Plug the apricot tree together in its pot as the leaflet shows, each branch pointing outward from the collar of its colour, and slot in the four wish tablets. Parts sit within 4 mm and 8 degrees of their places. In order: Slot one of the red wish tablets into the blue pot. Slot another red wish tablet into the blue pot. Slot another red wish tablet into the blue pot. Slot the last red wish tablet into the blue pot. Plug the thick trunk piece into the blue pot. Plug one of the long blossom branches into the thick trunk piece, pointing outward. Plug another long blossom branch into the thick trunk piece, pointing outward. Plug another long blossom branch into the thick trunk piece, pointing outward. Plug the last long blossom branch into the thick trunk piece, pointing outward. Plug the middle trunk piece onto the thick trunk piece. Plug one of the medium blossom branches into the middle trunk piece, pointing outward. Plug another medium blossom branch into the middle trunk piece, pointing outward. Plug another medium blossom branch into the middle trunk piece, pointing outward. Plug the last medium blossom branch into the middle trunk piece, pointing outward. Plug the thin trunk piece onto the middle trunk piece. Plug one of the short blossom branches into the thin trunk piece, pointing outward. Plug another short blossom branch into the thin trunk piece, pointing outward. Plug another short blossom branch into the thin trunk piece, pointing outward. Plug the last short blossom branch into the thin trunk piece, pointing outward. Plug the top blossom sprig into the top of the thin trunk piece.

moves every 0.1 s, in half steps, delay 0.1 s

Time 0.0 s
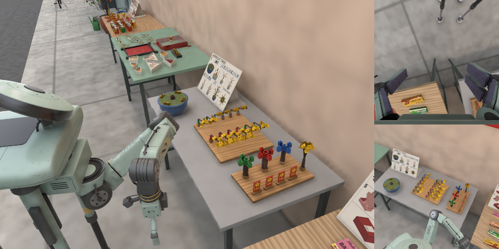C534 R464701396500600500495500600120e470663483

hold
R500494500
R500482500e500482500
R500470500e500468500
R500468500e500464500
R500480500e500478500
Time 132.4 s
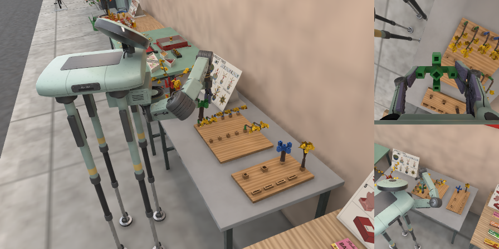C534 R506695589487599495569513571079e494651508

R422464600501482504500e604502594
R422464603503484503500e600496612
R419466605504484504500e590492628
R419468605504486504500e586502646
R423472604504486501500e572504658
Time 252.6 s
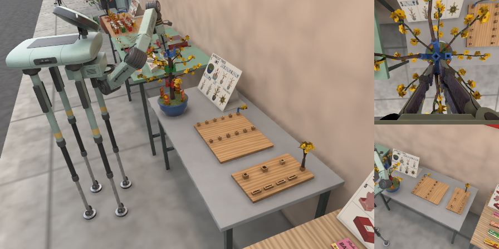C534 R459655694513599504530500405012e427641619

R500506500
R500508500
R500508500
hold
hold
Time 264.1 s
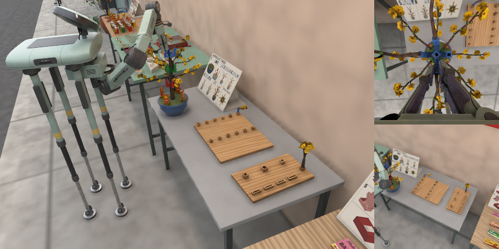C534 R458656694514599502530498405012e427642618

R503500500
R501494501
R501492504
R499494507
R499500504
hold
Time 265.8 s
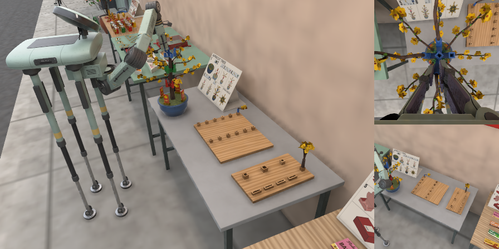C534 R458655695513599502530498405012e426641619

R496500496
hold
R500504500
R500506500
R500508500
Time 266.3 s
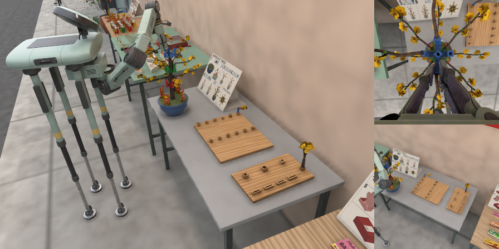C534 R457655694513599502530498405012e426641618

R500508500
hold
hold
hold
R501498499
R503492500
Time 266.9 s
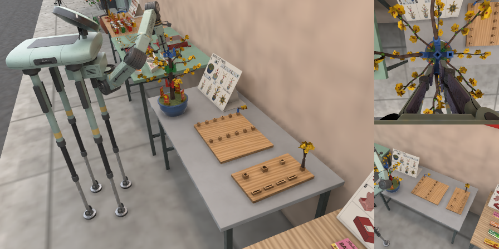C534 R457656694514599502530498405012e426642618

R509492503
R514494506
R513500504
hold
R500504500501500499500
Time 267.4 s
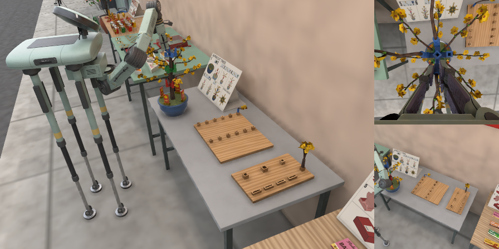C534 R459655695513599502530498405012e427641620

R499506499
R500508500
R500508500
hold
hold
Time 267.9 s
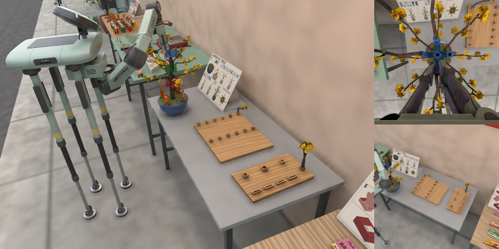C534 R459656694514599503530499405012e427642619

hold
hold
hold
R501500501
R501492501
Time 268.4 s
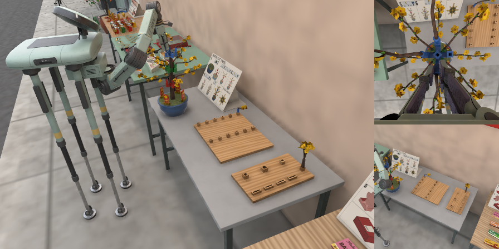C534 R459656694514599503530499405012e427641619

R501488501
R500484500
hold
hold
hold
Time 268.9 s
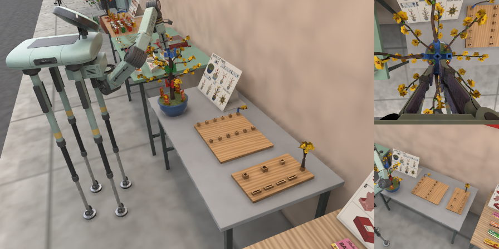C534 R459653694514599503530499405012e426640620

hold
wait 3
R507494490501500501500
R515488476503498500500
R529486456504498501500e487504476
R542490437503500503500e478500471
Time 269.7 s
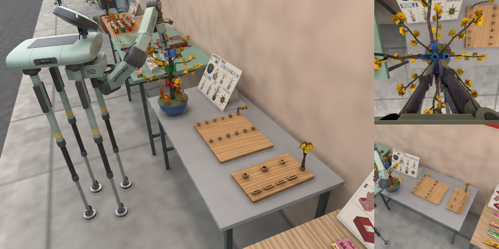C534 R461652691514599504531500405012e425641618

R557508419499502507500e476502468
R564532409494500509500e481510468
R568552405493500510500e490520468
R570564406492500511500e500526472
R571572416494500511500
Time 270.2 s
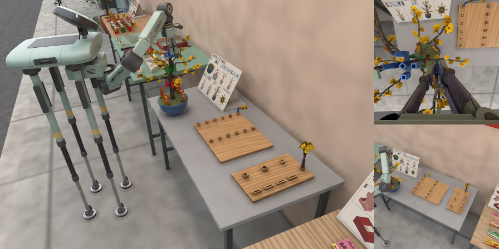C534 R476658670506600502530500405012e422645610

R574580427493500510500
R573582440496500507500
R565576451496498504500
R546556467497498503500
R530536481
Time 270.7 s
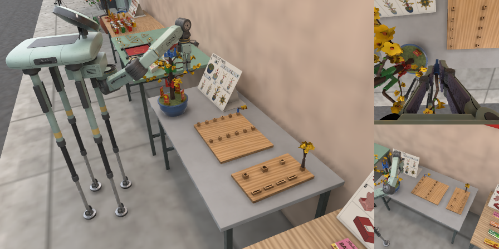C534 R494678653498600499531500405012e428655607

R514516494
R504504499
R500498500500500500500
hold
hold
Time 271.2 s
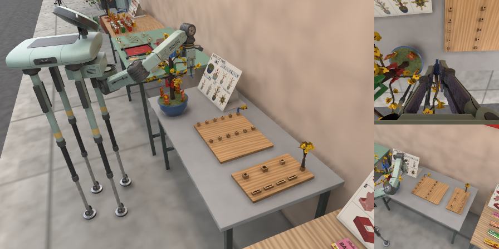C534 R496681651497600498531499405012e429656607

B501499500
B503495500
B509488500
B515478500
B521470500
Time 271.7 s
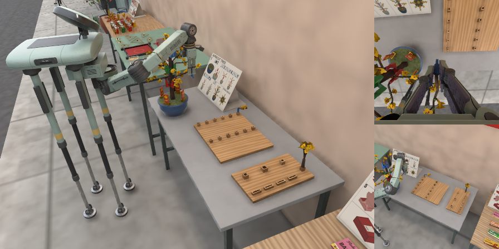C534 R500680648498600498531499405012e432656603

B524464500
B526462500
B526462500
B525464500
B522468500
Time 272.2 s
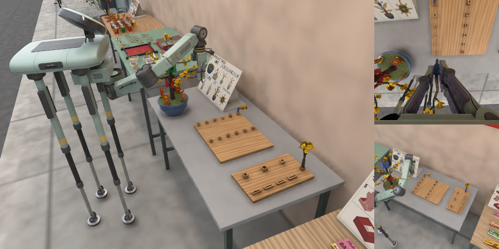C534 R514681629497600498531499405012e446656585

B517476500
B511484500
hold
R499500501
hold
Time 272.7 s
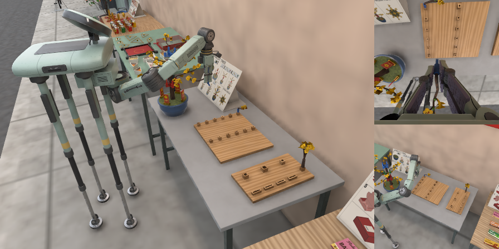C534 R519681622497600499531499405012e452656578

hold
hold
hold
hold
R501514493499500504500
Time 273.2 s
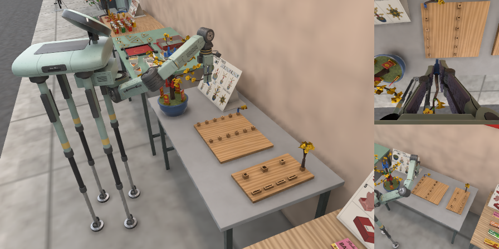C534 R519681622497600498531499405012e452656578

R504532482497500509500
R507562465496500516500
R508588449495498520500e504520490
R508608438492498526500e506526491
R508614432492498526500e510528496
